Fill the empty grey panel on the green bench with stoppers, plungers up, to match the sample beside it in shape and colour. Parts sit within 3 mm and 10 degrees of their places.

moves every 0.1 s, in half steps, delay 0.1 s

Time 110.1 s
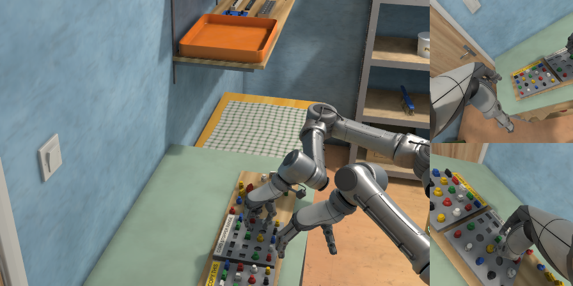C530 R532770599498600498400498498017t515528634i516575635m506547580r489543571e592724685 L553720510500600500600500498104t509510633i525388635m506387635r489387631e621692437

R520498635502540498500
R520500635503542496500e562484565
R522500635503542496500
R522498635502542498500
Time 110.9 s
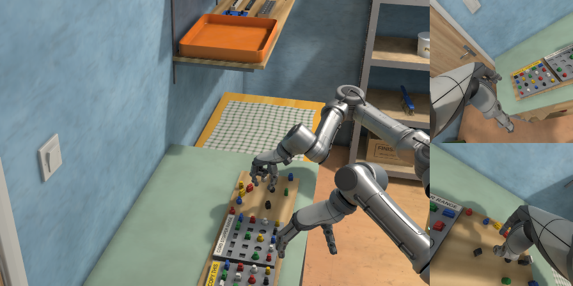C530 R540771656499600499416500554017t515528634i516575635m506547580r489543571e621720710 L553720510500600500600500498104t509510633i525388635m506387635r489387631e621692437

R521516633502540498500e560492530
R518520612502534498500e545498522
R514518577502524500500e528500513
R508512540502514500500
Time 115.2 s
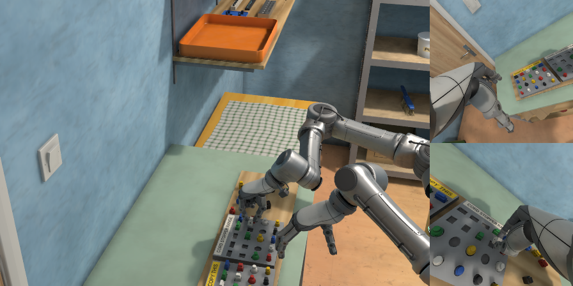C530 R526774605500600501403500524003t516536634i518562635m507549568r489546561e589726680 L553720510500600500600500498104t509510633i525388635m506387635r489387631e621691437

hold
hold
hold
hold
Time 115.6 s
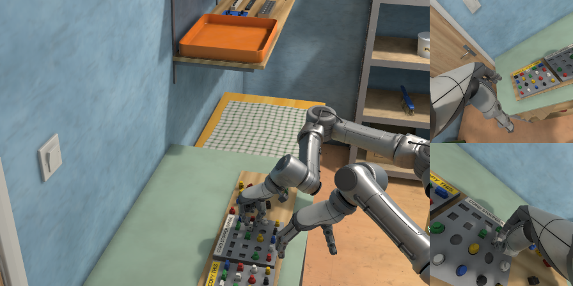C530 R526776605500600500403500524003t516536634i518562635m507549568r489546561e589727681 L553720510500600500600500498104t509510633i525388635m506387635r489387631e621691437

hold
R502498502
hold
R502498502
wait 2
R502500502498502498500
R495502503497506479500
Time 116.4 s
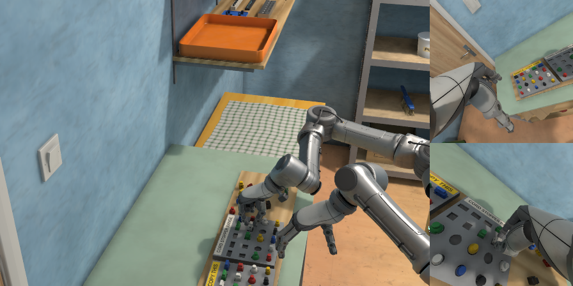C530 R526776605501600500403501524003t516536634i518562635m507549568r489546561e589727681 L553720510500600500600500498104t509510633i525388635m506387635r489387631e621691437

R489504504496510463500
R493504503495508469500
R500506500498504488500
R504508503
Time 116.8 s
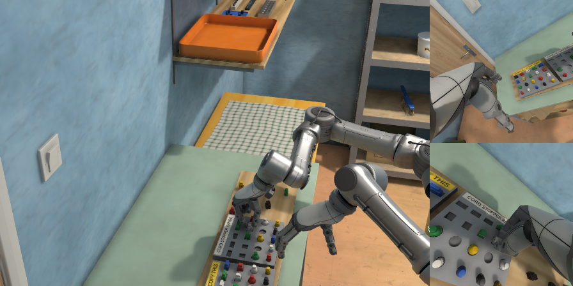C530 R525778606520598497406520529003t516536634i518562635m507549568r489546561e587726677 L552720510500600500600500498104t509510633i525388635m506387635r489387631e621692437

R502508502
hold
R502502500
hold
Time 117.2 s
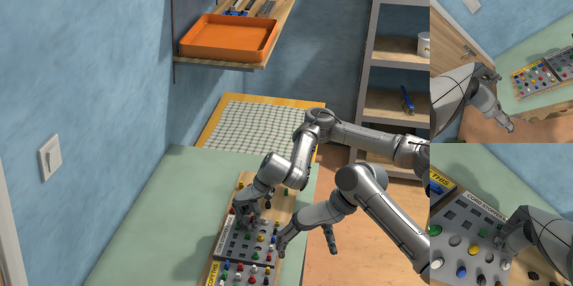C530 R525779606519598497406519529003t516536634i518562635m507549568r489546561e587727677 L553720510500600500600500498104t509510633i525388635m506387635r489387631e621691437

hold
Rt501507498i501494498
R502502500t500502500i500499500
Rt500499500i500501500
hold
Rt500499500i500501500
Ri500501500
R504498501t499497500i499504500
R504492501t499496500i499505500
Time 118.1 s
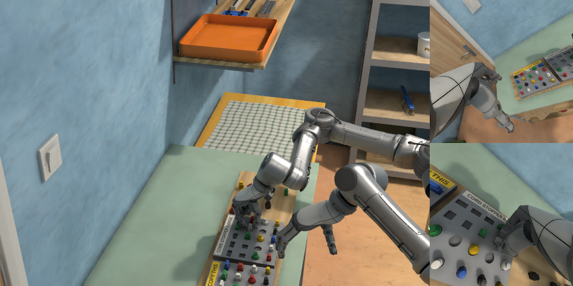C530 R525779606519598497406519529007t516533634i517564635m507549568r489546561e587727677 L553720510500600500600500498104t509510633i525388635m506387635r489387631e621692437

R504472501i499506500
R502454500t500499500m500499503r500499503
R502464500t500501500m500500505r500499506
Rm500499508r500497507
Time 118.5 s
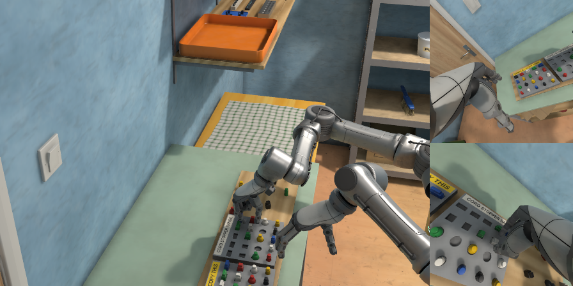C530 R525773606519598497406519529012t515530634i517570635m507548569r489545562e587724677 L553720510500600500600500498104t509510633i525388635m506387635r489387631e621691437

Ri500499500m500499507r500499506
R502498502m500501504r500499505
R501496504t500499500i500501500m500500502
R495488515499496504500t500498500i500502500m500500502
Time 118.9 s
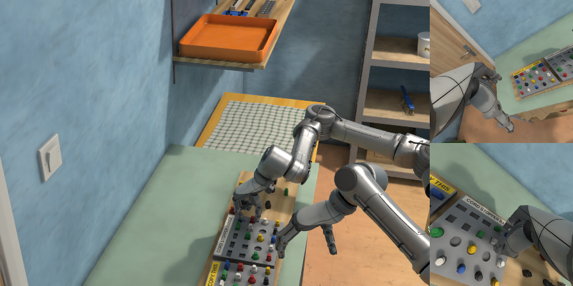C530 R525772606519598497406519529011t515531634i517570636m507548577r489543571e587723677 L553720510500600500600500498104t509510633i525388635m506387635r489387631e621691437

R487480532501492508500m500500502
R476486559500486512500m500500502e528496541
R467500580501480516500m500500502e539508557
R461514591501476520500e545522562
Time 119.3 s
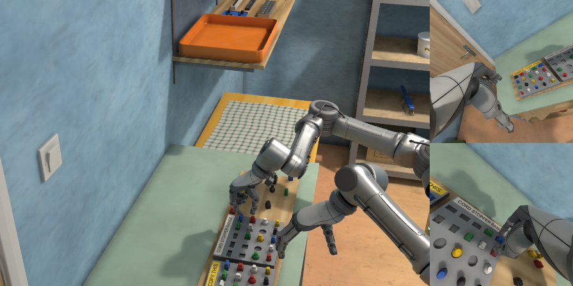C530 R520770617512599499403512520014t515529634i517572636m507547579r489543571e592723685 L553720510500600500600500498104t509510633i525388635m506387635r489387631e621692437

R463522589501478520500e545526558
R473522566499484516500e536520542
R483518540500490510500
R493508517
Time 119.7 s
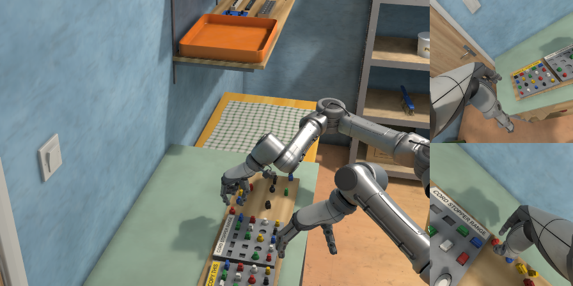C530 R513775631501600501400501508014t515529634i517572636m507547580r489543571e600727694 L553720510500600500600500498104t509510633i525388635m506387635r489387631e621692437

R499502506500498502500
hold
hold
R500518498t500502500i499498500
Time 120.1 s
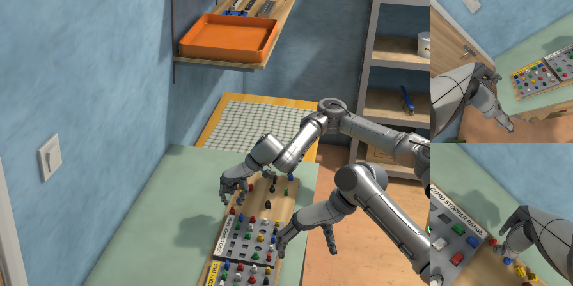C530 R513775631500600500400500507014t515529634i517572636m507547580r489543571e600727695 L553720510500600500600500498104t509510633i525388635m506387635r489387631e621692437

R499534496t501506500i500495500
R499528496i500494500
Rt501505500i501494500
Rt501505500i501494500
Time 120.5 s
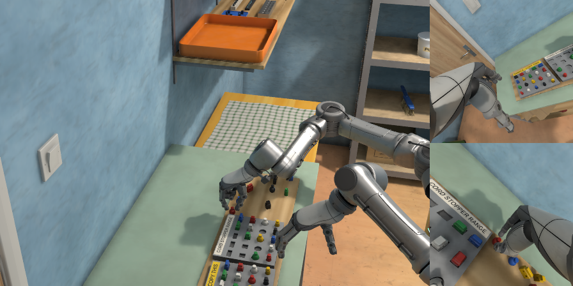C530 R512780631500600501400500507005t516535634i517566636m507547580r489543571e600730694 L552720510500600500600500498104t509510633i525388635m506387635r489387631e621692437

Rt501504500i501494500
Rt501504500i501494500
Rt500502499i500497499
Rt501506498i501494497m500500499r500500499
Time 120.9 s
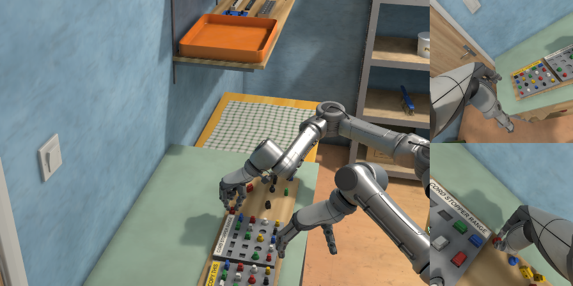C530 R512780631500600500400500507001t516538635i518562636m507547580r489543571e600730694 L553720510500600500600500498104t509510633i525388635m506387635r489387631e621692437

Rt501508497i501492497m500500496r500500497
R502492500t501510497i501491497
R502480500t501510497i501490497m500500497r500500497
R502458500t501511497i502489496m500500497r500500497
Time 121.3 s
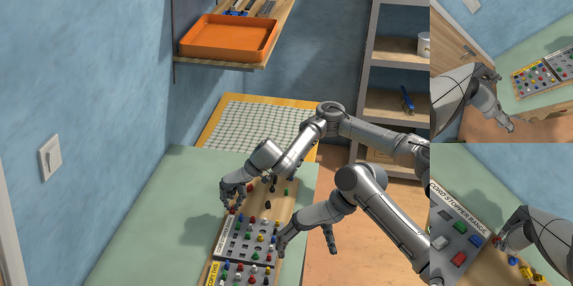C530 R512779631500600500400500507000t517539634i517561635m507548576r489543568e600729694 L553720510500600500600500498104t509510633i525388635m506387635r489387631e621692437

R505442497t501511496i502489496m500500497r500500497
R512444486500496500500t501512496m500500497r500500497
R527460470500492500500t501512496m500500497r500501497
R552480442500484500500t501511497m500500497r500501497
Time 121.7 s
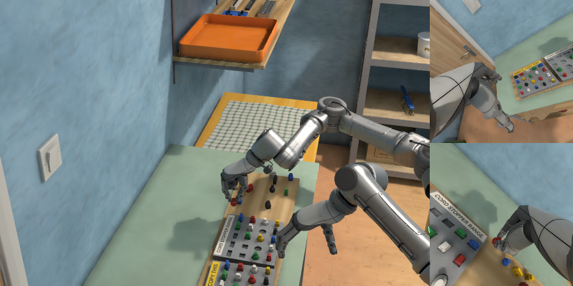C530 R515769627500600500400500504000t517539634i518561635m507548573r489543564e600725694 L553720510500600500600500498104t509510633i525388635m506387635r489387631e621692437

R572494417500476500500t501511497m500500497e493496493
R583504404500472500500t501511497m500500497r500501498e488500488
R582508406500472500500t501512496m500501497e485502483
R565512428500478498500t501512496r500501499
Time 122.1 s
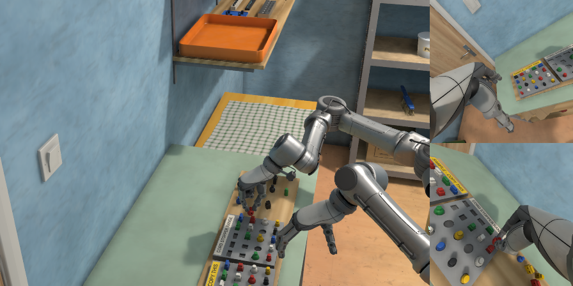C530 R530769609499600501401499486000t517539634i518561635m507548569r489545561e598724692 L553720510500600500600500498104t509510633i525388635m506387635r489387631e621691437

R540512456498486498500t501512496r499502499
R520524479t501511496
R507534493t501511496
R504528499t501511496
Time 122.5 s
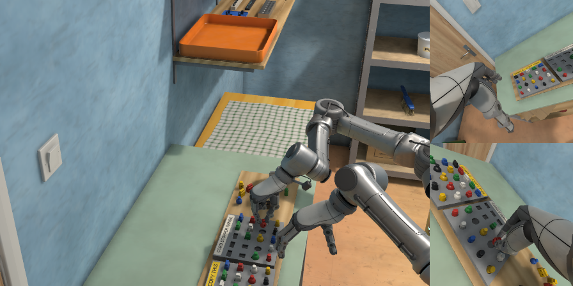C530 R536774603500600500402500480000t517539634i518561635m507549568r488547560e597727691 L553720510500600500600500498104t509510633i525388635m506387635r489387631e621692437

Rt501511497
Rt501511497
Rt501511497
R502498502t501511496
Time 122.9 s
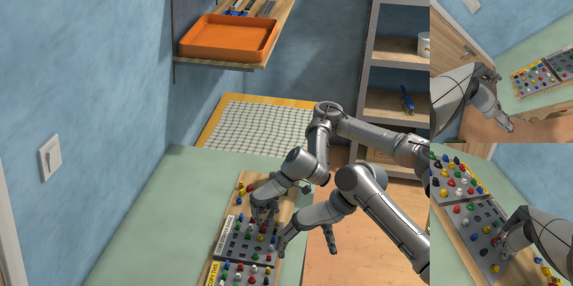C530 R536775603500600500402500480000t517539634i518561635m507549568r488547560e597728691 L553720510500600500600500498104t509510633i525388635m506387635r489387631e621692437

R502502502501500508500t501511496
R502506502501500516500t501511496
R502508502502500514500t501511497
R502510502t501511497
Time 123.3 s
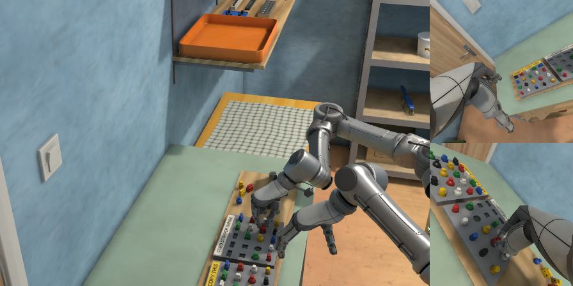C530 R535776603492600501402492480000t517539634i518561635m507549568r488547560e597731692 L553720510500600500600500498104t509510633i525388635m506387635r489387631e621692437

R502512500t501511497
R502510500t501511496
R502506500t501511497
Rt501511497
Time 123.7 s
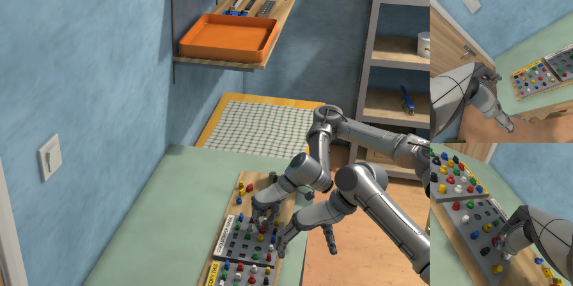C530 R535778603492600501402492480000t517539634i518561635m507549568r488547560e597732692 L553720510500600500600500498104t509510633i525388635m506387635r489387631e621692437

Rt501511497
Rt501511497
Rt500508498i501492498
Rt500503499i500497499
R502504502t500499500i500501500
hold
Rt500499500i500501500
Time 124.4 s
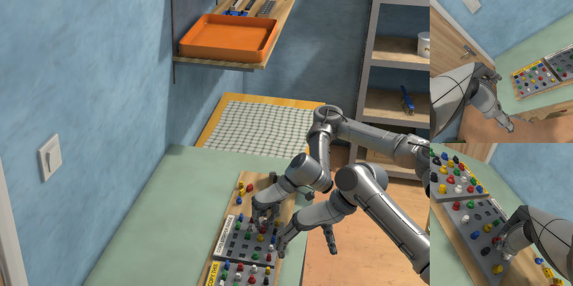C530 R535778603492600501402492479001t516538634i518562635m507549568r488547560e597732692 L553720510500600500600500498104t509510633i525388635m506387635r489387631e621692437

Rt500499500i500501500
Rt499496500i499503500
R502500500t499492500i499508500m500499503r500499503
R502492500t498489500i498511500m500499504r501497506
R502470500t499493500i499509500m500499508r501497507
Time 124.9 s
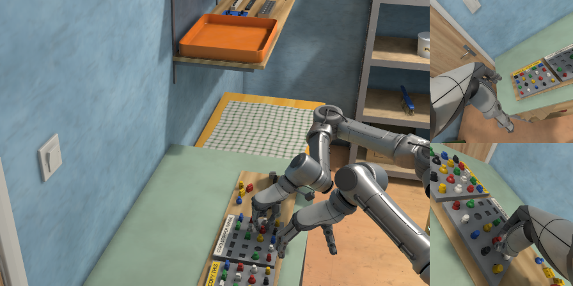C530 R535779603492600501402492480009t516532634i517567635m507548569r488546562e597732692 L553720510500600500600500498104t509510633i525388635m506387635r489387631e621692437

R501452504t500498500i500503500m500500505r500498507
R501456520500510500500m499501504e506468503
R499470544498522500500i500498500m499500502r500500503e516476515
R495484580498538498500t500501500m500500502e528486529
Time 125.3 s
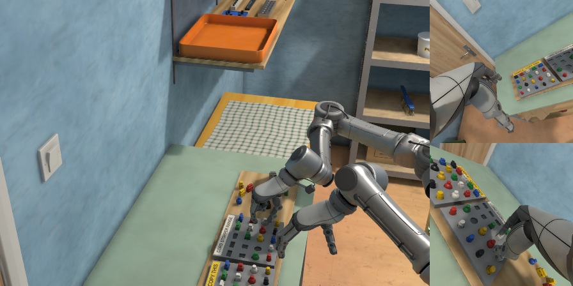C530 R535771606492600501402492484016t515528634i517573635m507548576r489543570e599726694 L553720510500600500600500498104t509510633i525388635m506387635r489387631e621692437

R492494610499550496500m500500502e537490536
R489498626497558495500m500500502r500500501e541488537
R489500628497560495500m500500502e539488533
R489504628499560496500m500500502
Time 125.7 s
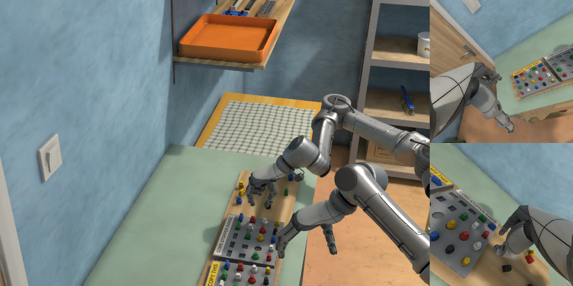C530 R533770629495600501402495521015t515529634i516572635m507547578r489543571e608724702 L553720510500600500600500498104t509510633i525388635m506387635r489387631e621692437

R491508626501560496500m500500502
R491514628499560496500
R492520622499556496500
R493520590501542496500e509504508
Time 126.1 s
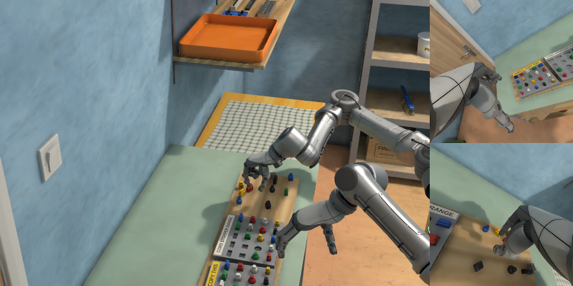C530 R531772655499600500419499559015t515529634i516572635m507547580r489543571e615724707 L553720510500600500600500498104t509510633i525388635m506387635r489387631e621692437

R497516556502528498500e500500500
R498508524
R501502508
R502496500500500500500
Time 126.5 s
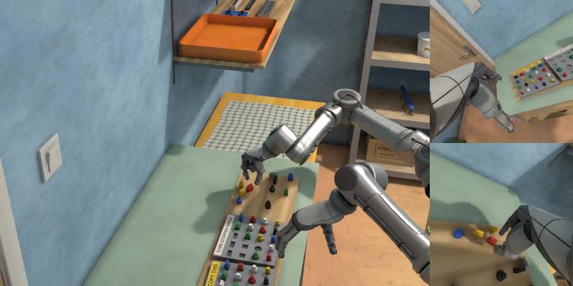C530 R530775665500600500431500572014t515529634i516572635m507547580r489543571e616724707 L553720510500600500600500498104t509510633i525388635m506387635r489387631e621692437

hold
hold
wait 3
R500498498
hold
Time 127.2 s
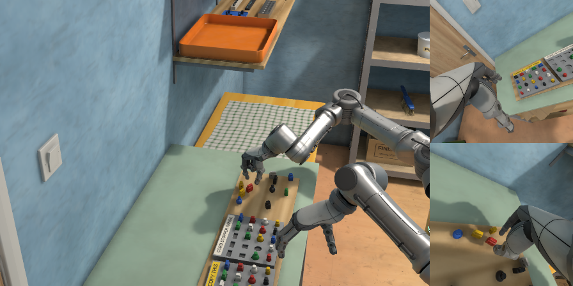C530 R530775665500600500431500572014t515529634i516572635m507547580r489543571e615724707 L553720510500600500600500498104t509510633i525388635m506387635r489387631e621692437

R502500498
hold
hold
R500520500t500503500i500496500
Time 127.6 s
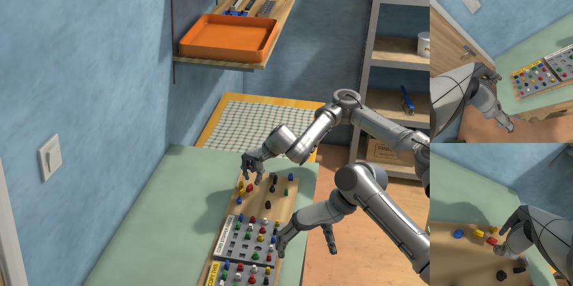C530 R530775665500600500431500572014t515529634i516572635m507547580r489543571e615724707 L553720510500600500600500498104t509510633i525388635m506387635r489387631e621692437

R500538500t501504500i500495500
R500532500t500504500i500495500
Rt501504500i501495500
Rt501504500i501495500
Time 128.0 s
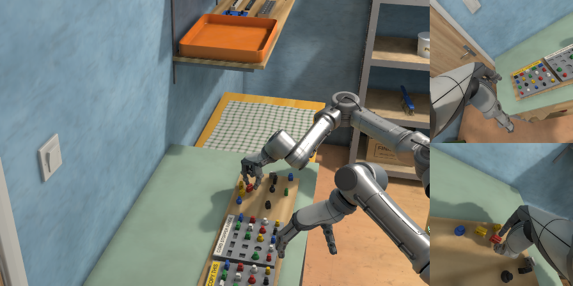C530 R530781665500600500431500572008t516533634i517567636m507547580r489543571e615727707 L552720510500600500600500498104t509510633i525388635m506387635r489387631e621692437

Ri501495500
Rt500503500i500495500
R502496500t500503500i500495500
R502490500t499500500i500498499
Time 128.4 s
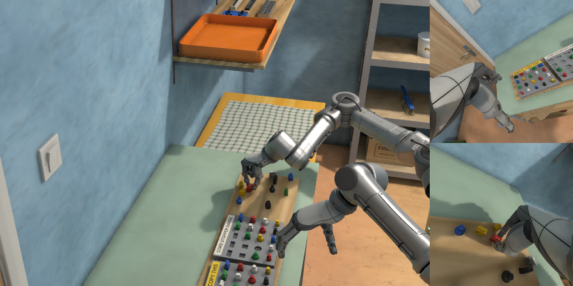C530 R530781665500600500431500572003t516536634i517563636m507547580r489543571e615727707 L553720510500600500600500498104t509510633i525388635m506387635r489387631e621692437

R502480500t500504499i501495498m500500499r500500499
R500458500t501509497i502491496m500500496r500500497
R501442496500498500500t501512496i502490496
R499446482500496500500t501512496m500500497r500500497
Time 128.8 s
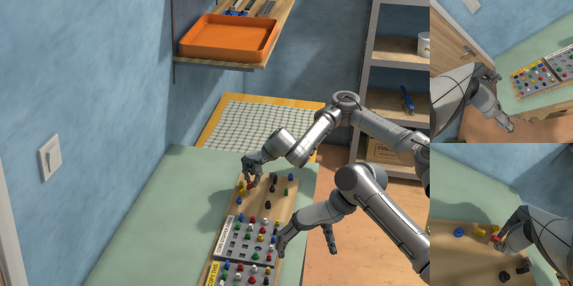C530 R530775665500600500431500572001t516537634i518560635m507547578r489543569e615724707 L553720510500600500600500498104t509510633i525388635m506387635r489387631e621692437

R494462461500492500500t501511497i501490497m500500497r500500497
R482482422500484500500t501511497m500500497r500500497
R473494390500476500500t500510497m500500497r500500497e435506449
R470500373500474500500t501511497m500500497r500501497e427508437
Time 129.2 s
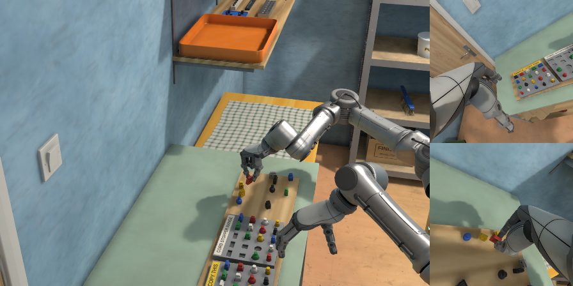C530 R527769654500600500425500566001t516537634i517561635m507548574r489544566e607723700 L553720510500600500600500498104t509510633i525388635m506387635r489387631e621692437

R471498370500474500500t501511496m500500497r500501497e428508431
R472500372500472500500t501511496m500500497r500501497e431510426
R472500372500472500500t501511496m500500497e434510420
R472500372500474502500t501511497m500500497r500501498e440512421
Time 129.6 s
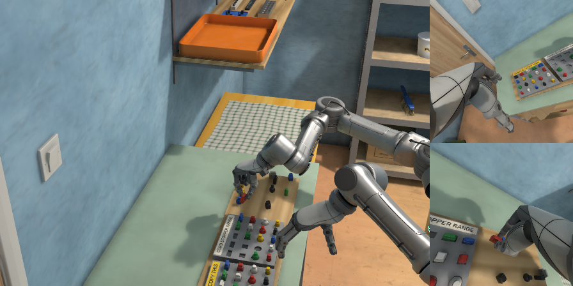C530 R521769627501600501413500550001t516537634i517561635m507548571r489545562e593724685 L553720510500600500600500498104t509510633i525388635m506387635r489387631e621692437

R472502372498474502500t501511497m500501498e445512418
R472506372498472502500t501510497r500502499e449512415
R473508378500474502500t501511497e455508414
R479506407500480502500t501511497
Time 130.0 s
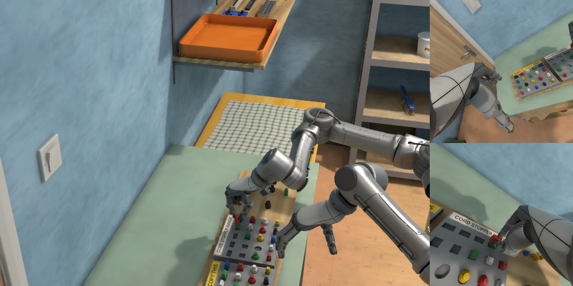C530 R515770603501600501406501534001t516537634i517561635m507549568r489546560e584726672 L553720510500600500600500498104t509510633i525388635m506387635r489387631e621692437

R487506443498488502500t501511497
R496520477498494502500t500511497
R501534496t500511497
R502526502t500511497
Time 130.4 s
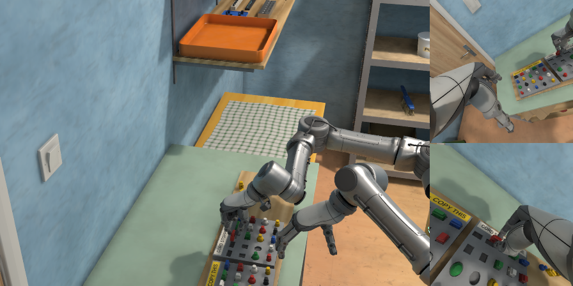C530 R512774589501600501403500524001t516537634i517561635m507549568r489547560e579729662 L553720510500600500600500498104t509510633i525388635m506387635r489387631e621692437

Rt500511497
Rt500511496
Rt500511496
Rt500510496
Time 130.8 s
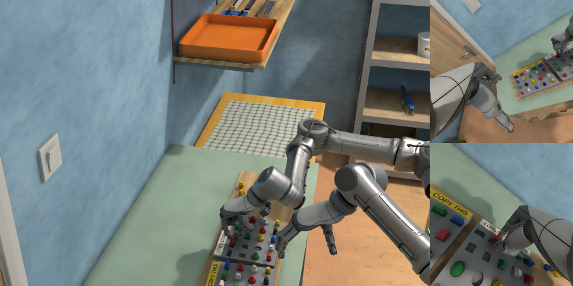C530 R512776589500600501403500524001t516538634i517561636m507549568r489547560e579730662 L553720510500600500600500498104t509510633i525388635m506387635r489387631e621692437

Rt500510497i502489496
R501498504t500510497
Rt500511497
Rt500511497
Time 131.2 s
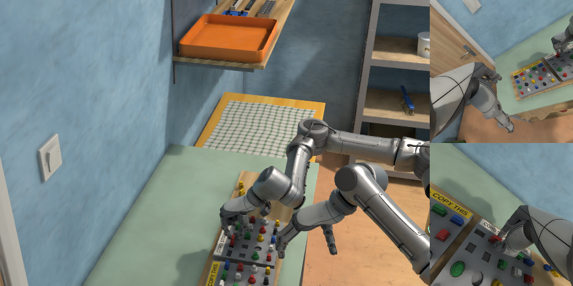C530 R512776589500600501403500524001t516537634i518560635m507549568r489547560e579730662 L553720510500600500600500498104t509510633i525388635m506387635r489387631e621692437

Rt500511497
Rt500511497
Rt500511497
R502500502497500495500t500511497
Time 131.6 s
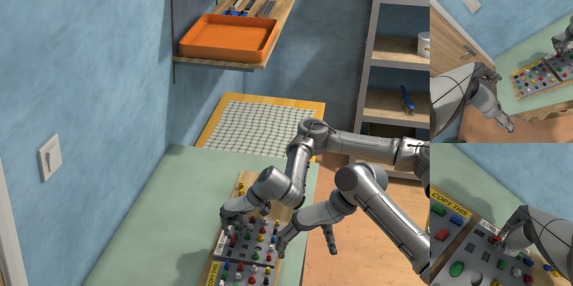C530 R512776589500600501403500524001t516537634i518560635m507549568r489547560e579730662 L553720510500600500600500498104t509510633i525388635m506387635r489387631e621692437

R497504504494502487500t500511496
R495506503494502485500t500511496
R498508502t500511496
R502508502t500511497
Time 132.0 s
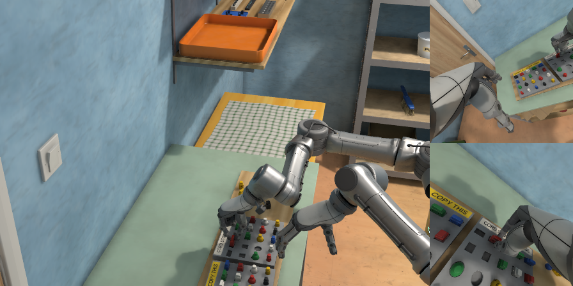C530 R511777589508600497404509525001t516537634i518560635m507549568r489547560e579730661 L553720510500600500600500498104t509510633i525388635m506387635r489387631e621692437

R502510502t500511497
R502506502t500511497
Rt500511497
Rt500511497
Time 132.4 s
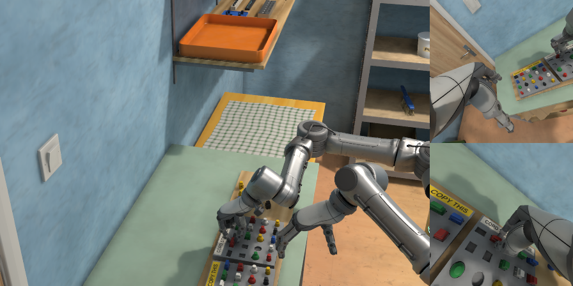C530 R511779589508600497404509525001t516537634i518560635m507549568r489547560e579731661 L553720510500600500600500498104t509510633i525388635m506387635r489387631e621692437

Rt500511497
Rt500510497i501491497
R502500502t500504499i501496499
R502502502t500499500i501500500
Ri500501500
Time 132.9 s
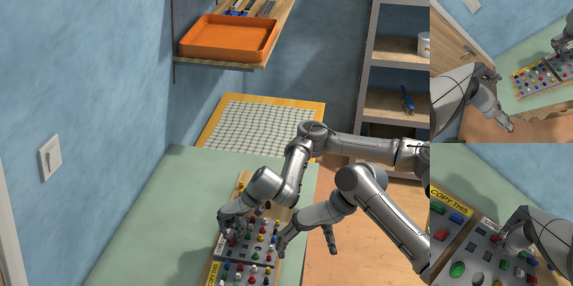C530 R511779589508600497404508525003t516536634i518561636m507549568r489547560e579731661 L553720510500600500600500498104t509510633i525388635m506387635r489387631e621692437

Rt500499500
Ri499501500
Rt500498500i500503500
Rt499495500i499508500m500499502r500499502
R502496500t499490500i499514500m500501504r500498505
R502478500t499493500i498516500m500500505r500499506
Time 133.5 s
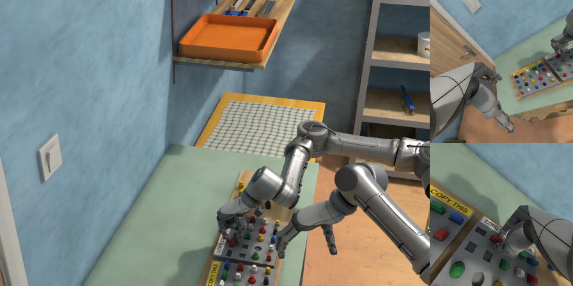C530 R511780589508600497404508525008t515532634i518564635m507548569r489546561e579731661 L553720510500600500600500498104t509510633i525388635m506387635r489387631e621692437

R502456502t499497500i498513500m500499504r500499506
R505448517t500501500i499502500m500497506r500499505
R508460540500496502500i500496500m500499507r500498504e513474531
R512476575500492502500m500500502r500499503
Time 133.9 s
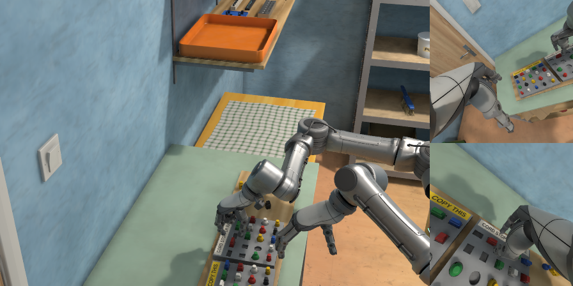C530 R511772591508600497403508525019t515527634i516578635m507547576r489544569e581727664 L553720510500600500600500498104t509510633i525388635m506387635r489387631e621692437

R516488612500488502500m500500502
R519498633502486502500m499500502
R520498635501484504500e572502607
R520498635501484504500e579494600
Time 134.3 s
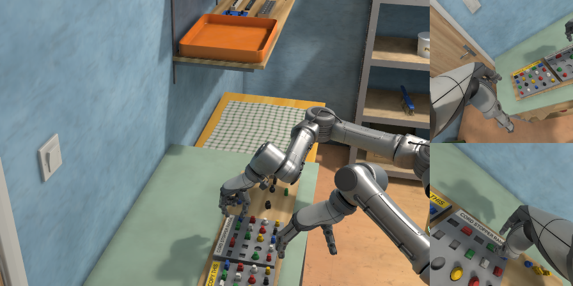C530 R514770614506600499401506516016t515528634i516574635m507546580r489544571e593726686 L553720510500600500600500498104t509510633i525388635m506387635r489387631e621692437

R520498635499484504500e582492591
R520502635500486502500
R519504633500486502500
R519512633501484504500
